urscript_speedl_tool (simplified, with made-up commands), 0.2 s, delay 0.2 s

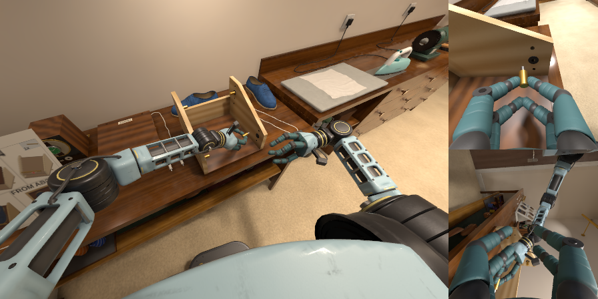R 170 404 291, -95 14 -26, -14 -99 -3, 32, tips 18 -24 131, 19 24 131, -19 24 131, -19 -23 131. L 74 503 441, 65 55 52, 52 17 -83, 6, tips 18 12 131, 19 -11 129, -19 -5 128, -19 4 128. Base. Camera 591, 0 80 60, 100 0 0

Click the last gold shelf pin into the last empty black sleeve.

right: speedl(in_tool([0.000, 0.000, 0.000, 0.00, 0.00, 0.00]), a=5)
right: rq_move(181)
right: set_thumb([0.000, 0.000, 0.000])
right: set_index([0.000, 0.000, 0.000])
right: set_middle([0.000, 0.000, 0.000])
right: set_ring([0.000, 0.000, 0.000])
left: speedl(in_tool([0.007, 0.004, 0.024, 0.02, 0.00, 0.08]), a=5)
left: rq_move(255)
left: set_thumb([0.002, -0.006, -0.005])
left: set_index([0.000, 0.000, 0.000])
left: set_middle([0.000, 0.000, 0.000])
left: set_ring([0.000, 0.000, 0.000])
set_base([0.000, 0.000, 0.00])
